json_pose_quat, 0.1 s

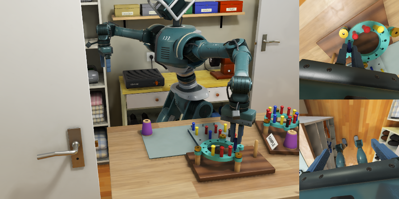R 437 -73 240, 0 0 -100, 0 -100 0, 110. L 195 772 136, 0 0 -100, 52 -85 0, 14. Base. Camera 859 1546 673, -36 -86 -36, -92 40 -3
{"right": {"position": [0.437, -0.073, 0.240], "rotation": [0.001, -1.000, 0.000, 0.000], "gripper": 0.110}, "left": {"position": [0.195, 0.772, 0.136], "rotation": [0.000, 0.962, 0.272, 0.000], "gripper": 0.014}, "base": [0.000, 0.000, 0.000]}

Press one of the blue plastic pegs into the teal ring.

{"left": {"position": [0.195, 0.772, 0.135], "rotation": [-0.001, 0.962, 0.272, 0.000], "gripper": 0.000}}
